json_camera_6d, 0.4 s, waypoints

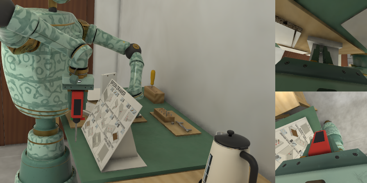R -227 54 1155, -10 94 34, -97 -2 -25, 42. L -129 117 1671, -55 51 66, -69 16 -70, 12. Base. Camera 644, 7 -96 -28
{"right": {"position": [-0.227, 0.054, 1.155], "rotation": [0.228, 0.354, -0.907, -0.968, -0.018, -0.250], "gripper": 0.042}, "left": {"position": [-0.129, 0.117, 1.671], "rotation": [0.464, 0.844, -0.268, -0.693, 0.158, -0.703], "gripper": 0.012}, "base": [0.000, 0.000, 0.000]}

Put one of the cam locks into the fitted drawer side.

{"right": {"position": [-0.227, 0.053, 1.155], "rotation": [0.228, 0.354, -0.907, -0.968, -0.018, -0.250], "gripper": 0.032}, "left": {"position": [-0.133, 0.115, 1.675], "rotation": [0.463, 0.846, -0.264, -0.694, 0.161, -0.702], "gripper": 0.000}, "base": [0.000, 0.000, 0.000]}
